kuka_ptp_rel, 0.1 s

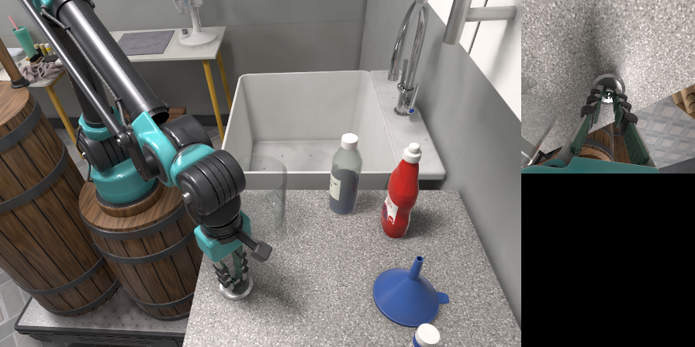R joints 44 14 123 0 90 0, 599 -415 351, 0 0 -100, -69 -72 0, 19. Camera 724 -779 961, -11 73 -68, 99 8 -7

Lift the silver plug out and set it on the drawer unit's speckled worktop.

GRIP(50.0)
